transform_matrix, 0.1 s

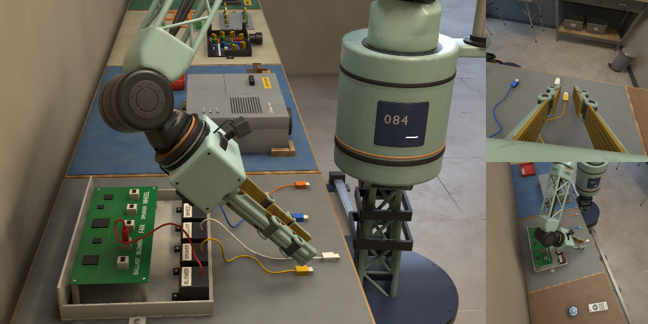R 808 -278 60, -11 69 -72, 99 15 -1, 34. Base. Camera 1744 -326 648, -90 -4 -43, -4 100 1
matrix: -0.102 0.989 -0.110 0.808 0.709 0.150 0.689 -0.278 0.698 -0.007 -0.716 0.060; gripper: 0.034
base: 0.000 0.000 0.000

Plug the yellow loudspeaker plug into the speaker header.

matrix: -0.096 0.990 -0.104 0.808 0.700 0.142 0.700 -0.278 0.708 -0.006 -0.707 0.052
